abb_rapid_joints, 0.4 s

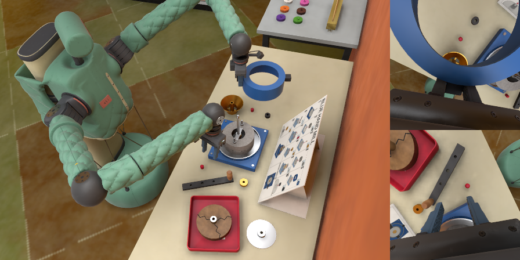R joints 113 36 -103 101 105 -100 -11, 759 -151 139, -6 -22 -97, -96 28 0, 48. L joints 122 44 -109 101 113 -90 72, 767 213 205, -1 0 -100, 33 -95 0, 28. Torso joints 445. Base. Camera 1124 -789 1288, -33 50 -80, 91 40 -12
T_ROB_R: MoveAbsJ [112.6,36.2,-103.2,101.1,104.6,-99.5,-11.5], vmax, fine, tool0;
T_ROB_R: g_MoveTo 47.9;
T_ROB_L: MoveAbsJ [122.0,43.7,-108.6,100.6,112.9,-90.1,72.2], vmax, fine, tool0;
T_ROB_L: g_MoveTo 27.8;
Set_torso [445.3];
Set_base [0.0,0.0,0.0];

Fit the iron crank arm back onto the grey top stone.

T_ROB_R: MoveAbsJ [112.1,39.6,-103.1,100.8,106.8,-95.6,2.7], vmax, fine, tool0;
T_ROB_L: MoveAbsJ [123.9,36.5,-104.7,98.9,116.5,-92.1,70.0], vmax, fine, tool0;
T_ROB_L: g_MoveTo 0.0;
Set_base [-0.1,-0.1,0.0];
